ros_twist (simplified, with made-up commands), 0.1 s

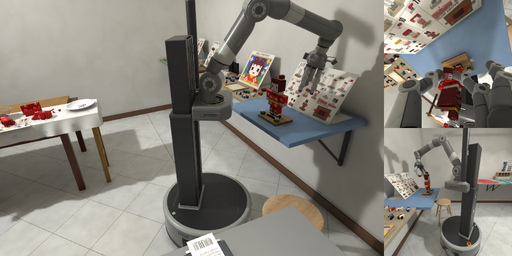R 557 165 1016, -24 23 -94, -8 -97 -22, 17, tips 0 -22 175, 30 95 176, 0 18 177, -30 98 175. Base. Camera 209 -1232 1427, -19 87 -45, 98 18 -7

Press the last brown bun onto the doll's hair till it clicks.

twist: {linear: {x: -0.161, y: 0.035, z: 0.185}, angular: {x: -0.35, y: 0.30, z: -0.71}}
gripper: {position: 0.002}
thumb: {thumb_x: 0.000, thumb_y: 0.000, thumb_z: 0.000}
index: {index_x: 0.000, index_y: 0.000, index_z: 0.000}
middle: {middle_x: 0.000, middle_y: 0.000, middle_z: 0.000}
ring: {ring_x: 0.000, ring_y: -0.015, ring_z: 0.008}
cmd_vel: {linear: {x: 0.000, y: 0.000}, angular: {z: 0.00}}
